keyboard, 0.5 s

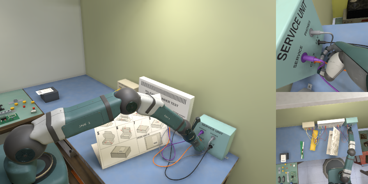R 374 678 786, 27 56 78, 55 58 -61, 0, tips 14 36 104, 22 56 110, 6 44 68. Base. Camera 720, 2 43 90, 100 -5 0

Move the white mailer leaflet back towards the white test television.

> a6 f3 s9 z11 thumb -1 -16 5 index -3 24 5 middle 0 0 7 B 1 0 0.1
